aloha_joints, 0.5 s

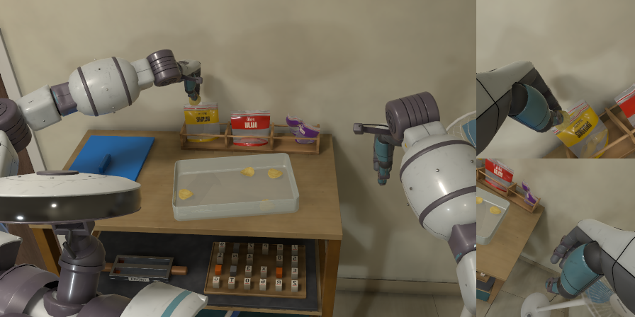R joints 142 73 -85 104 -93 74 -160, 740 -423 228, 0 0 -100, 98 20 0, 31, tips 22 32 153, 30 84 155, 6 83 154. L joints 136 39 -91 84 49 -65 62, 1004 213 204, 32 7 -94, -93 -14 -33, 0, tips 22 -47 153, 25 -65 155, 9 -55 82. Torso joints 285. Camera -256 -485 947, 75 33 -58, 38 -93 -4
[2.380, 0.684, -1.593, 1.461, 0.856, -1.139, 1.079, 0.00, 0.022, -0.047, 0.153, 0.025, -0.065, 0.155, 0.009, -0.055, 0.082, 2.474, 1.282, -1.476, 1.813, -1.619, 1.293, -2.787, 0.26, 0.022, 0.032, 0.153, 0.030, 0.084, 0.155, 0.006, 0.083, 0.154, 0.285]

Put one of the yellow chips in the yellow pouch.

[2.322, 0.603, -1.599, 1.314, 0.731, -1.161, 1.213, 0.00, 0.023, -0.052, 0.152, 0.025, -0.061, 0.153, 0.009, -0.055, 0.083, 2.469, 1.283, -1.479, 1.813, -1.621, 1.287, -2.787, 0.26, 0.022, 0.033, 0.153, 0.030, 0.084, 0.155, 0.006, 0.083, 0.154, 0.288]
